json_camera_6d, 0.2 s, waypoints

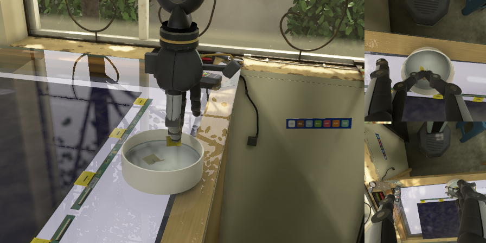R 179 -309 725, -4 89 45, -20 43 -88, 126, tips 0 -75 145, 23 74 147, 0 74 147, -23 74 147. L -10 14 675, -3 89 46, -17 45 -88, 0, tips 0 8 146, 23 -84 143, 0 -6 148, -23 -81 144. Camera 400, 4 -89 -45
{"right": {"position": [0.179, -0.309, 0.725], "rotation": [0.979, 0.122, -0.163, -0.200, 0.432, -0.879], "gripper": 0.126, "thumb": [0.000, -0.075, 0.145], "index": [0.023, 0.074, 0.147], "middle": [0.000, 0.074, 0.147], "ring": [-0.023, 0.074, 0.147]}, "left": {"position": [-0.010, 0.014, 0.675], "rotation": [0.986, 0.103, -0.133, -0.165, 0.449, -0.878], "gripper": 0.000, "thumb": [0.000, 0.008, 0.146], "index": [0.023, -0.084, 0.143], "middle": [0.000, -0.006, 0.148], "ring": [-0.023, -0.081, 0.144]}}

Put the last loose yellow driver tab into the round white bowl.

{"right": {"position": [0.179, -0.309, 0.725], "rotation": [0.979, 0.122, -0.163, -0.200, 0.432, -0.879], "gripper": 0.126, "thumb": [0.000, -0.075, 0.145], "index": [0.023, 0.074, 0.147], "middle": [0.000, 0.074, 0.147], "ring": [-0.023, 0.074, 0.147]}, "left": {"position": [-0.010, 0.014, 0.675], "rotation": [0.986, 0.102, -0.133, -0.165, 0.449, -0.878], "gripper": 0.000, "thumb": [0.000, -0.003, 0.141], "index": [0.023, -0.089, 0.140], "middle": [0.000, 0.011, 0.140], "ring": [-0.023, -0.077, 0.145]}}
